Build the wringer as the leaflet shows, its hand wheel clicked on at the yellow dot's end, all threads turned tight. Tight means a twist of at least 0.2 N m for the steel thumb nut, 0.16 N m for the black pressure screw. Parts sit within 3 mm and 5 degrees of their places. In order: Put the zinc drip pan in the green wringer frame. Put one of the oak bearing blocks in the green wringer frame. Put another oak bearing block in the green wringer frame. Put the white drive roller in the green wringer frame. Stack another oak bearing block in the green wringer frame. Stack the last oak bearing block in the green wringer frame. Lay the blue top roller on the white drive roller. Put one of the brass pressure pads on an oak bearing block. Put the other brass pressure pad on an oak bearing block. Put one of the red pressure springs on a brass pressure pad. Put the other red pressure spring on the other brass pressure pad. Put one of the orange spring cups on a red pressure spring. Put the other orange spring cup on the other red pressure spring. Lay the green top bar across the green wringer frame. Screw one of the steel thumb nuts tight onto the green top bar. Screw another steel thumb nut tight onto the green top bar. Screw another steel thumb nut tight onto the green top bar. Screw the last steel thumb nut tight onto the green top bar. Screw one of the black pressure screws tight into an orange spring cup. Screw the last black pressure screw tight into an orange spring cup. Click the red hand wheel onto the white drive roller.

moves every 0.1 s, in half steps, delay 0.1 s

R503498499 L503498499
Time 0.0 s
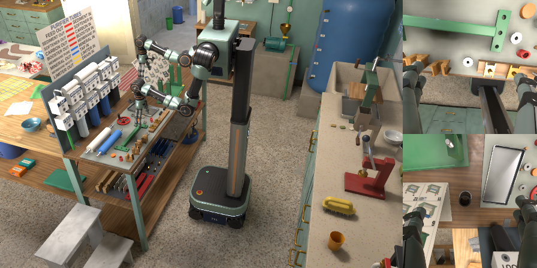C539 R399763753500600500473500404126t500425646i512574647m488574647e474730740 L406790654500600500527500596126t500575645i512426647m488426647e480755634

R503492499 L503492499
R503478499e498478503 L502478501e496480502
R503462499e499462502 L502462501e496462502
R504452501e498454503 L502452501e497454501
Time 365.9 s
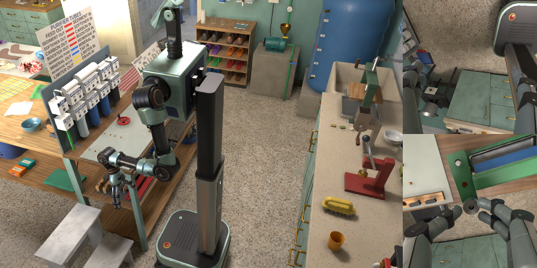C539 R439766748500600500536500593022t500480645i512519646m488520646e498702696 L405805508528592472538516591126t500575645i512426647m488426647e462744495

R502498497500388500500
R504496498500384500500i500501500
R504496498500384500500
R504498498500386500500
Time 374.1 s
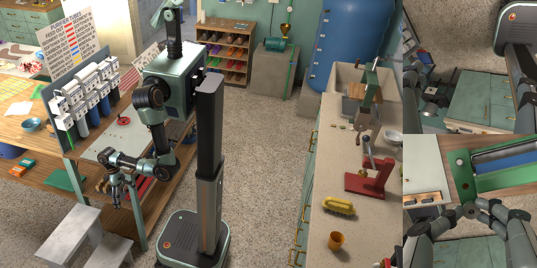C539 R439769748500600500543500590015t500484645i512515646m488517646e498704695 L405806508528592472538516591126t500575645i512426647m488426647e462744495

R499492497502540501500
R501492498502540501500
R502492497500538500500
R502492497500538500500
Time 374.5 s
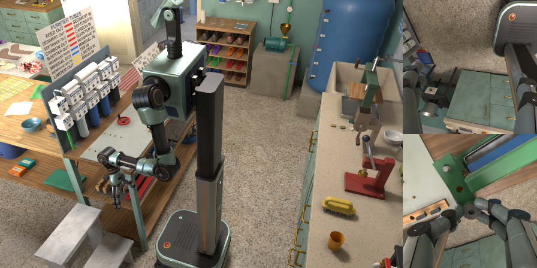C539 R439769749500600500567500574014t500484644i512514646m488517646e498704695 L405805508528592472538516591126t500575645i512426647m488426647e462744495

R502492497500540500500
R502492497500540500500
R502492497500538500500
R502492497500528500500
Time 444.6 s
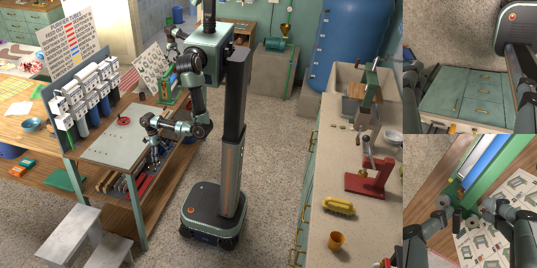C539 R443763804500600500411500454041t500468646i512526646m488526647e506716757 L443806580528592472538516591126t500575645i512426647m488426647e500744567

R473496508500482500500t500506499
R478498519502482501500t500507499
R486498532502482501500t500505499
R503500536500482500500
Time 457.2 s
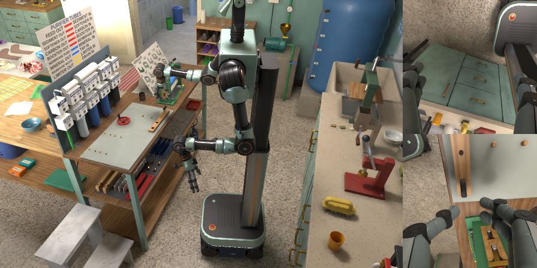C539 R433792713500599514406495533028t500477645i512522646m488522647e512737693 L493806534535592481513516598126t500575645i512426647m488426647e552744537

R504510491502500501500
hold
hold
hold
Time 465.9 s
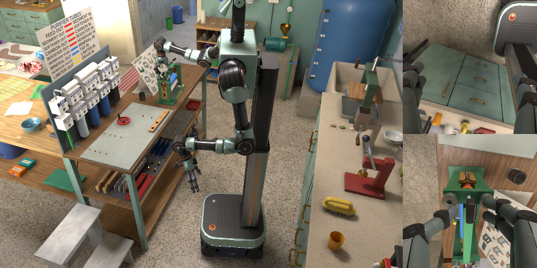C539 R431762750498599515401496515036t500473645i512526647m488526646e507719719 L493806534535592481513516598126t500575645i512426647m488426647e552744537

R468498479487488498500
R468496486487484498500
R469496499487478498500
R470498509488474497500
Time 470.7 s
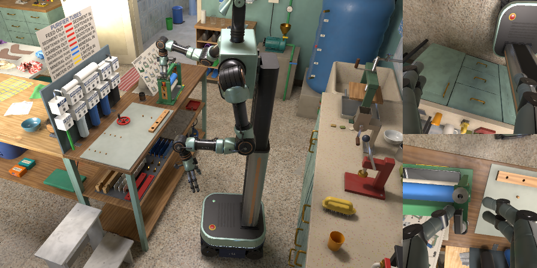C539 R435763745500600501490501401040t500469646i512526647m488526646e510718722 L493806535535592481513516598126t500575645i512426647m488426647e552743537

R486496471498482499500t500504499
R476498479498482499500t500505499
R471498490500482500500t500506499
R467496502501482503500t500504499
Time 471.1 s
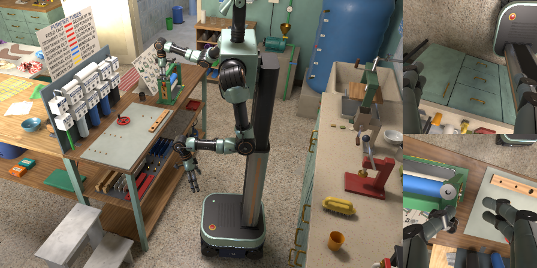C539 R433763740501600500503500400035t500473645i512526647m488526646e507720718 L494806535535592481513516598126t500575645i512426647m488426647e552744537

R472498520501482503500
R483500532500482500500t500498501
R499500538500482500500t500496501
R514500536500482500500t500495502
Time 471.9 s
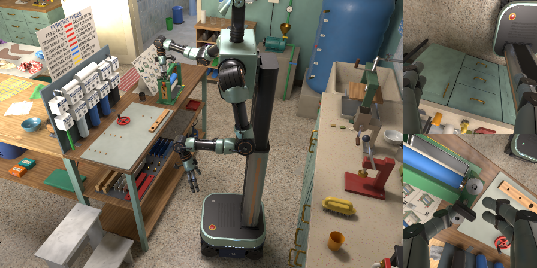C539 R433763749500600501530501405038t500471646i512526647m488526646e506716721 L493806535535592481513516598126t500575645i512426647m488426647e552743537

R511498502498490499500i500495500m500495500
R486498510t500503499i500495500
R476496508500500500500t500504499i500499500m500499500
R479496503t500509498i500496499m500496499
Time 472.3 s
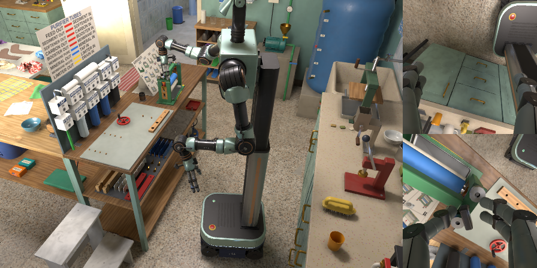C539 R433763751500600500536499407032t500473646i512522647m488522646e507716722 L494806535535592481513516598126t500575645i512426647m488426647e552744537

R490496501t500504500i500498500m500498500
Rt500505498i500495499m500496499
Rt500511496i500490497m500490497
Rt500503500i500499500m500499500
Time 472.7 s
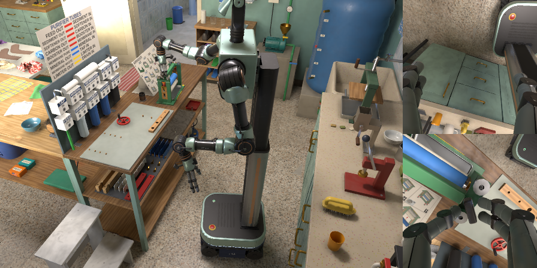C539 R431763751500600500536500407022t500479645i512518646m488519646e504715721 L493806534535592481513516598126t500575645i512426647m488426647e552743537

Rt500507499i500496499m500496499
Rt500510497i500493498m500492498
Rt500517492i500487495m500486495
Ri500488496
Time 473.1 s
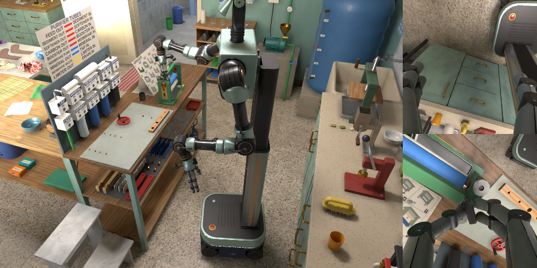C539 R431763751500600500536500407009t500487643i512512644m488515645e504715721 L493806534535592481513516598126t500575645i512426647m488426647e552744537

Rt500514494i500489496m500486495
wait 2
Rt500515493m500486495
hold
R500496500
hold
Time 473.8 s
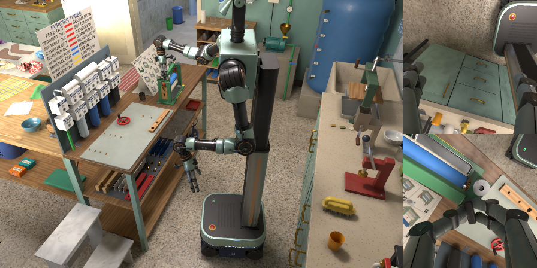C539 R431763751500600500536500407007t500488643i512511644m488514645e504715721 L493806534535592481513516598126t500575645i512426647m488426647e552744537

hold
R500496500502544501500
R501498498502590501500
R501498498500606500500
R500496500500608500500
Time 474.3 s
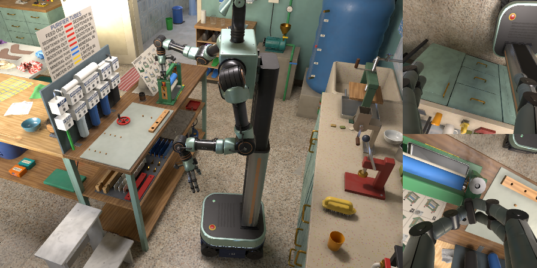C539 R431763751500600500505500400007t500488643i512511645m488514645e504715721 L493806534535592481513516598126t500575645i512426647m488426647e552744537

R500498500500600500500
R500498500502590501500
R502496501502570501500
R502496501500550500500
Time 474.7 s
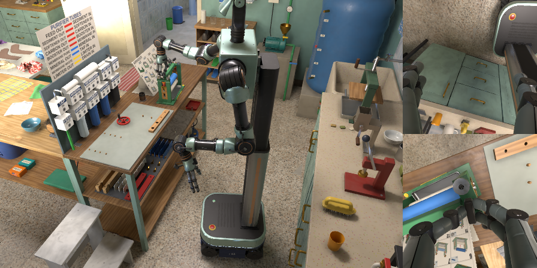C539 R431763751500600500437500422007t500488643i512511645m488514645e504715721 L493806534535592481513516598126t500575645i512426647m488426647e552744537

R502498501500544500500
R502498501502542501500
R502496501502544501500
R502496501500544500500
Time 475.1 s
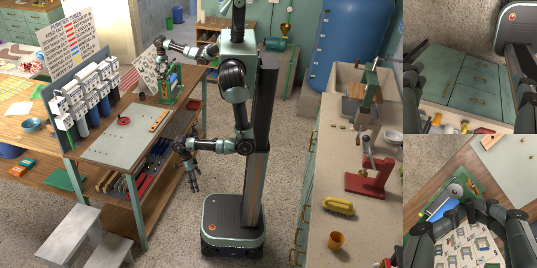C539 R431763751500600500414500448007t500488643i512511644m488514645e504715721 L493806534535592481513516598126t500575645i512426647m488426647e552744537

R502498501500544500500
R502496501500542500500
R502496501500542500500
R502498501500544500500t500515493i500488495m500485494
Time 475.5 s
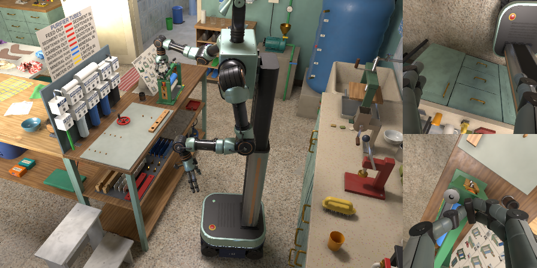C539 R431763751500600500403500477007t500488643i512511645m488514645e504715721 L493806534535592481513516598126t500575645i512426647m488426647e552744537

R502496501502544501500
R503496502502544501500
R503498502500542500500
R503498502500544500500
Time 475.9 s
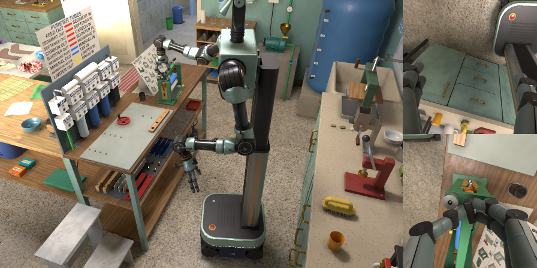C539 R431763751500600500400500509007t500488643i512510644m488514645e504715721 L493806534535592481513516598126t500575645i512426647m488426647e552744537

R503498502500544500500i500490496
R503498502500542500500
R503498502501532498500
R503498499500488500500
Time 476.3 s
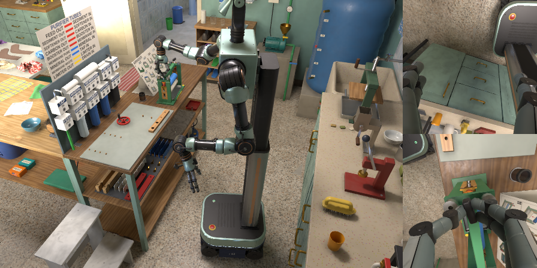C539 R431763751499600500408500538007t500487644i512509644m488515646e504715721 L493806534535592481513516598126t500575645i512426647m488426647e552743537

hold
hold
hold
hold
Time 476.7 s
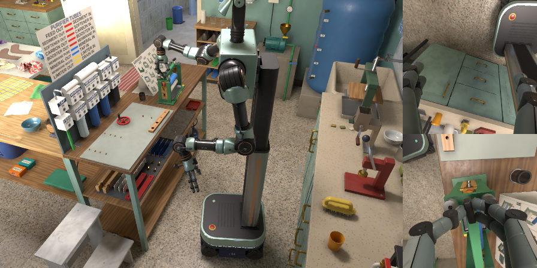C539 R431763751499600500406500533007t500488644i512509645m488513646e504715721 L493806534535592481513516598126t500575645i512426647m488426647e552743537

Rt500509496i500494498m500491497
R503498499500500500500t500501500i500499500m500499500
Rt500499500i500501500m500501500
Rt500498500i500503500m500503500
Rt500497500i500504500m500504500
Rt500496500i500504500m500504500
Ri500504500
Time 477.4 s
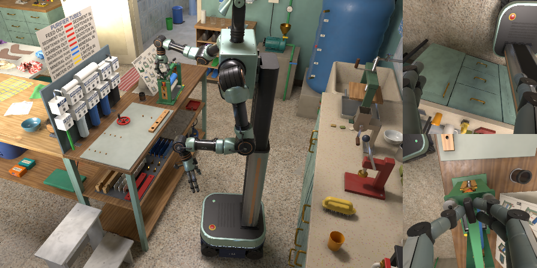C539 R431763751500600500406500533014t500484644i512513645m488517646e504715721 L493806534535592481513516598126t500575645i512426647m488426647e552744537

Rt500497500i500505500m500502500
Rt500497501i500505501m500502500
Rt500497501i500504501
R501488498i500503501
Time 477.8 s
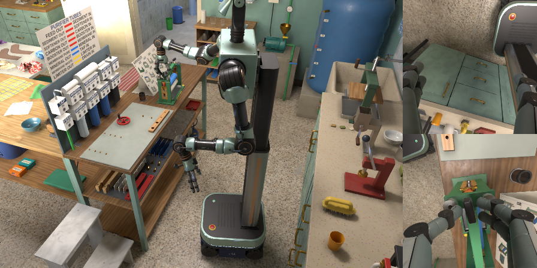C539 R431763751500600500406500533021t500480645i512518646m488520646e504715721 L493806534535592481513516598126t500575645i512426647m488426647e552744537

R503472499t500498501
R502472487502490501500t500491500i500509500m500508500
R502498461506472499500t500483500i500517500m500516500
R502528439507462497500t500477500i500524500m500523500
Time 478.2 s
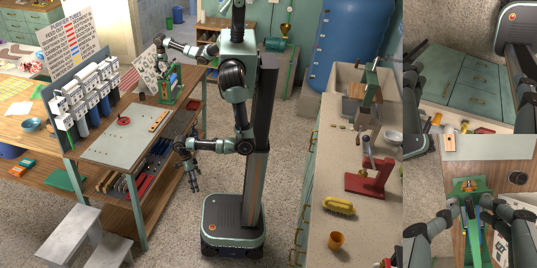C539 R431759749499600501404499528032t500475645i512524646m488524646e504715721 L493806535535592481513516598126t500575645i512426647m488426647e552743537

R501554426507462497500t500474500i500527500m500527500
R499568422506466499500t500473500i500528500m500528500
R501572423506470499500t500480500
R502572425506470502500
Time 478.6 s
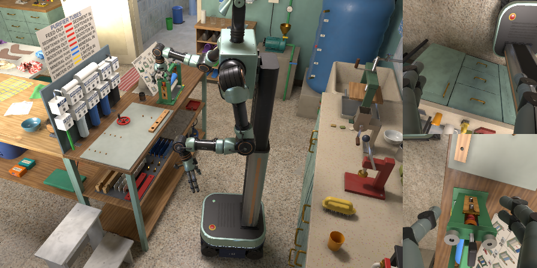C539 R430772733500600505400500500093t500444646i512555647m488555647e506724713 L493806534535592481513516598126t500575645i512426647m488426647e552744537

R501572423506468502500
R501570423506468502500
R502572422506466502500m500501500
R501566426506466502500
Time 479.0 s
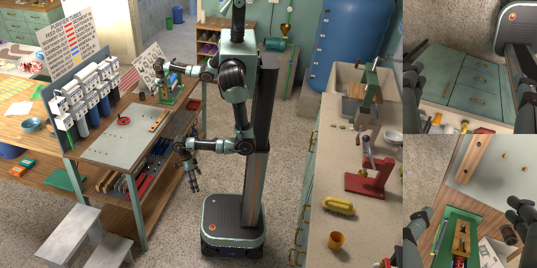C539 R430788717498599510403500477107t500437646i512561647m488561647e509733699 L493806534535592481513516598126t500575645i512426647m488426647e552744537

R501560431506468502500
R501548445503474502500
R503530466503484502500
R504514483502492501500
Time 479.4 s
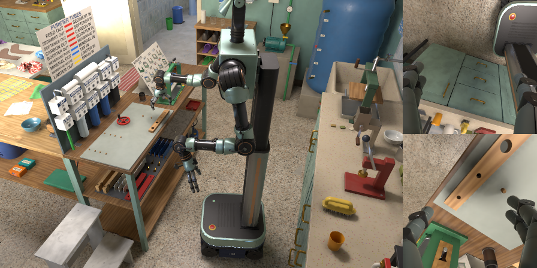C539 R430800704494599512410500457108t500437646i512561647m488562647e512739687 L493806534535592481513516598126t500575645i512426647m488426647e552744537

hold
R500498500
R500498500
hold
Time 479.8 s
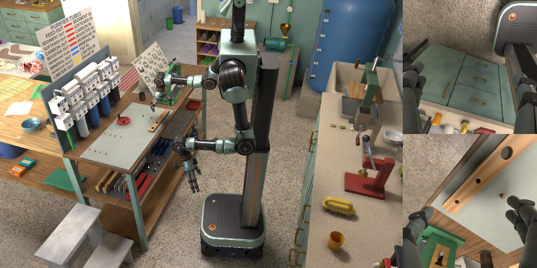C539 R430801703494599513411500455108t500437646i512561647m488562647e512740685 L493806534535592481513516598126t500575645i512426647m488426647e552744537

B501498503
B503490511
B508479524
B512468537
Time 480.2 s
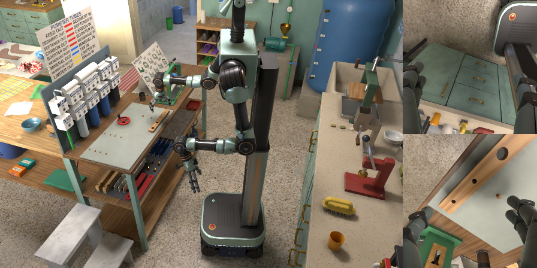C539 R427801702493599513412500453108t500437646i512561647m488562647e511740686 L495806535535592482510515598126t500575645i512426647m488426647e552744539

B516458548
B520449558
B523444565
B524442568
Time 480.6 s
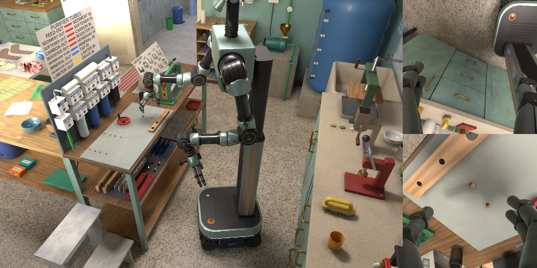C539 R407801701492599511420500440108t500437646i512561647m488562647e494739697 L500806547538592487495516599126t500575645i512426647m488426647e556744557

B525441569
B524443567
B522447564
B520452557
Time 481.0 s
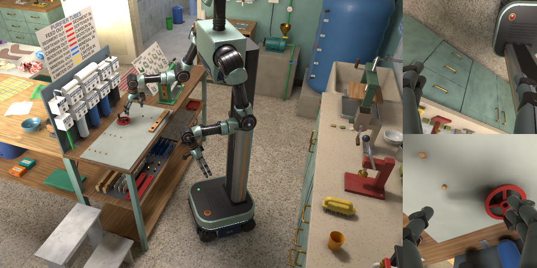C539 R381802695490599509434500425108t500437646i512561647m488562647e468739708 L503806563540592495475516596126t500575645i512426647m488426647e557744584

B517458549
B512468538
B507480524
B503491510
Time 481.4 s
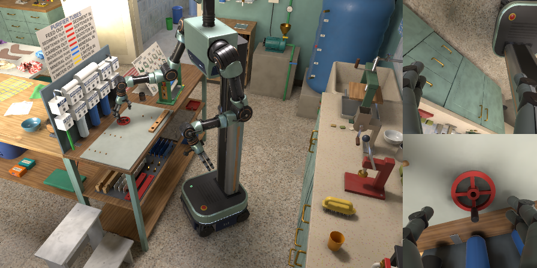C539 R365802688489599508445500417108t500437646i512561647m488562647e448739712 L504805573540592500462516591126t500575645i512426647m488426647e554743603

hold
hold
hold
hold
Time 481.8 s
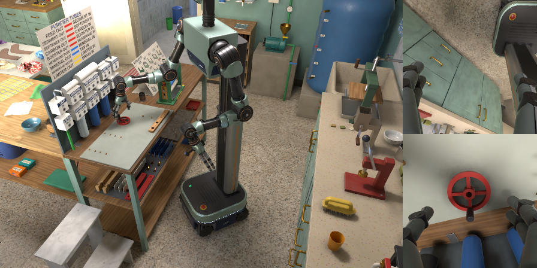C539 R366801686488599508446500416108t500437646i512561647m488562647e445740713 L505806573540592501462516591126t500575645i512426647m488426647e554743605

hold
hold
hold
hold
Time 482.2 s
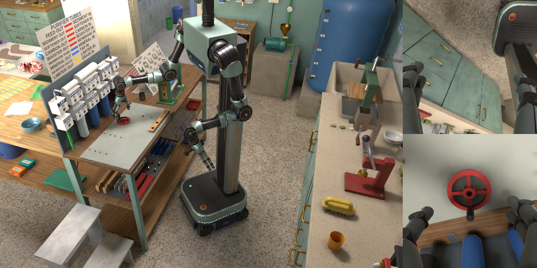C539 R365801687488599508446500416108t500437646i512561647m488562647e445739713 L504806573540592501462516591126t500575645i512426647m488426647e554744605

hold
hold
hold
hold
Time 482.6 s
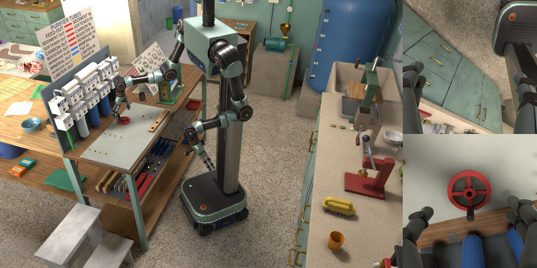C539 R365801687488599508446500416108t500437646i512561647m488562647e445740713 L505806573540592501462516591126t500575645i512426647m488426647e554744605

hold
R502512501
R502530501
R501542503
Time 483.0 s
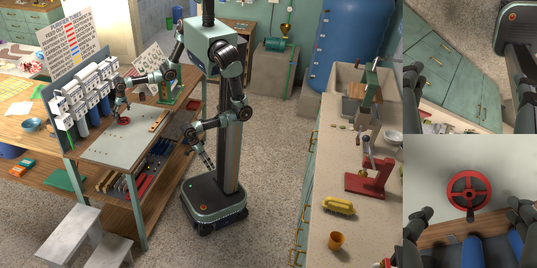C539 R365803687488599508446500416108t500437646i512561647m488562647e445739713 L505806573540592501462516591126t500575645i512426647m488426647e554744605

R499548504
R501546503
R502540501499498502500
R503530499
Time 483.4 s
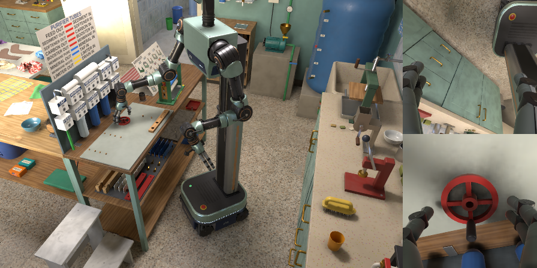C539 R364814687489599508446500416108t500437646i512561647m488562647e444739711 L505806573540592501462516591126t500575645i512426647m488426647e554744605

R503518499
R502508501
R502500501
hold
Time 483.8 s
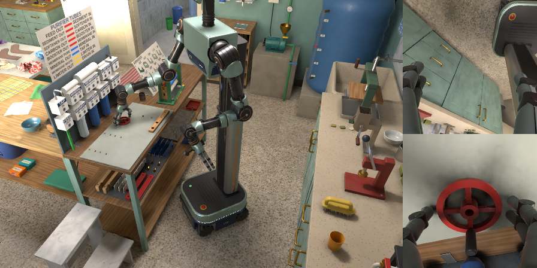C539 R364818687488599507446500416108t500437646i512561647m488562647e443739710 L505806573540592501462516591126t500575645i512426647m488426647e554744605

Rt500505500i500496500m500496500
Rt500513500i500488500m500488500
Ri500488500m500488500
Ri500488500m500488500
Rt500496500i500488500m500488500
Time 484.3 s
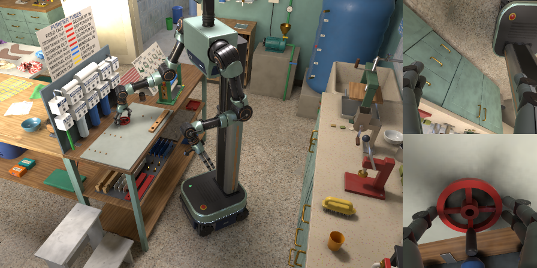C539 R365817687488599507446500416089t500446646i512552647m488553647e444739710 L505806573540592501462516591126t500575645i512426647m488426647e554744605

Rt500499500i500496500m500496500
Rt500515501i500489500m500490500
Rt500531498i500484499m500485499
Rt500533498i500481499m500482499
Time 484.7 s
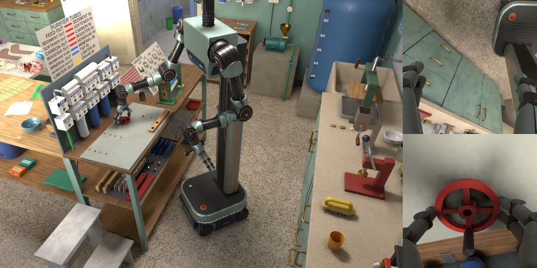C539 R365817687488599508446500416085t500444646i512547647m488546647e444739710 L505806573540592501462516591126t500575645i512426647m488426647e554744605

Rt500536495i500473497m500475497
Rt500536494i500472496m500474496
hold
Rt500534495m500473496
R502496501
R502480501498502499500
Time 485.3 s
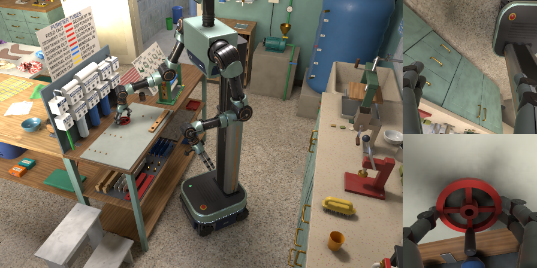C539 R365817688488599508446500416082t500448645i512548647m488547646e444739710 L505806573540592501462516591126t500575645i512426647m488426647e554744605

R502458501496504495500
R506432499486508488500
R512414501478514483500
R518404498473516479500
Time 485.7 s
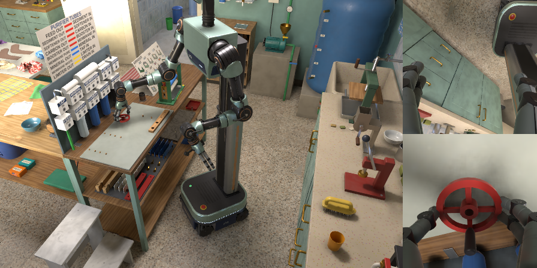C539 R365809687492600503443498418082t500448645i512548647m488547647e443739713 L505806573540592501462516591126t500575645i512426647m488426647e554744605

R523402494471516478500
R524400489471514478500
R524402485472514477500
R524400482471514476500
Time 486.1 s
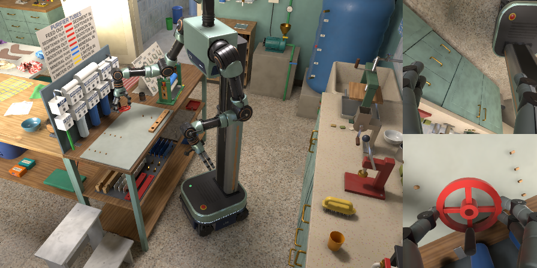C539 R369789685506598483434491426082t500448645i512548647m488547647e440736724 L505806573540592501462516591126t500575645i512426647m488426647e554744605

R521404483471514476500
R516412484474512478500
R513424484479510481500
R509448489484508487500
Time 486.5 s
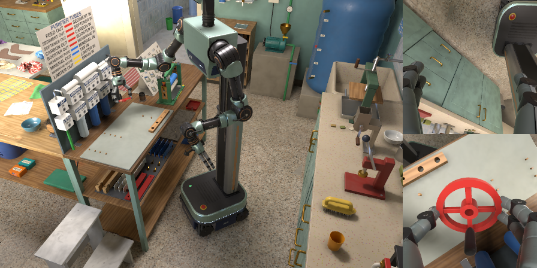C539 R374769681519591462425488435082t500448645i512548647m488547647e435731732 L505806573540592501462516591126t500575645i512426647m488426647e554744605

R506468494489504491500
R504484498
hold
hold
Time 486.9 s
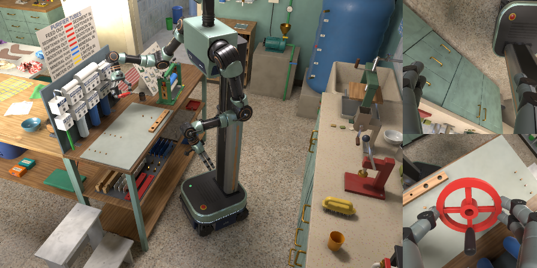C539 R375761679524586454422489439082t500448645i512548647m488547647e433729735 L505806573540592501462516591126t500575645i512426647m488426647e554744605

hold
hold
B496495498
B488486495
B479477491
